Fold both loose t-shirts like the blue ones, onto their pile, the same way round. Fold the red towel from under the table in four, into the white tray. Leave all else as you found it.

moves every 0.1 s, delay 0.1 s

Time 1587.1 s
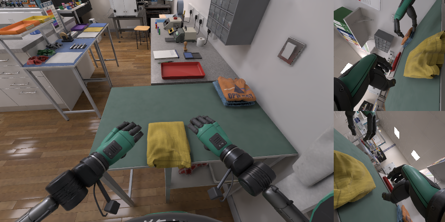C546 R530601325486570570441437551047t515515625i521578625m504578626r488578621l472581609e598587209 L474601318509569572431556454030t515476624i521431626m504431626r487430621l472429609e394579212 E495545

R484489526485508502500e462532544 L492490533492501497500
R485490526485508502500 L493490533492502497500
R485490526484508502500 L493489533492502497500
R484489527484508501500 L493489534492502497500
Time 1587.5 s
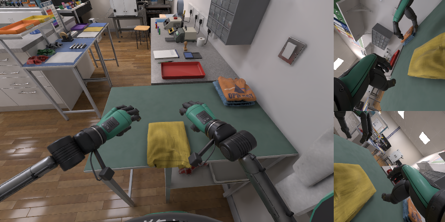C546 R524597336491585553450450571050t515514625i521579625m504579626r488579621l472582609e581602228 L471597332513577562433553449030t515476624i521431626m504431626r487430621l472429609e387571232 E495545

R484490527485507501500e475502560 L492490534492502497500
R485491525485507501500t500499500i500502500m500502500r500502500l500502500e490493560 L492490533492502496500
R488495516488508501500t500496500i500504500m500504500r500504500l500504500e497490546 L492494533495502495500
R490501506490507500500r500504500l500504500e500491530 L492499533499503493500
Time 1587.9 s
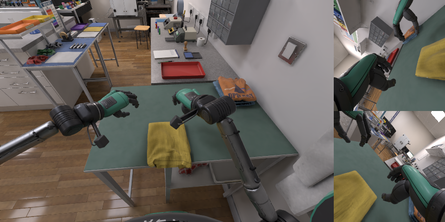C546 R517593346494595532460469586050t515514625i521580625m504579626r488580621l472582609e570603254 L467593347518584552434549444030t515476624i521431626m504431626r487430621l472429609e385564247 E495545

R491504500491506499500e500493522 L492503531501503492500
R490504500492506499500e499493520 L490503530501502493500e505496518
R490505501492506499500e499492520 L489503531501502493500e511509515
R490505502492505499500e499491521 L490504533500502492500e518522514
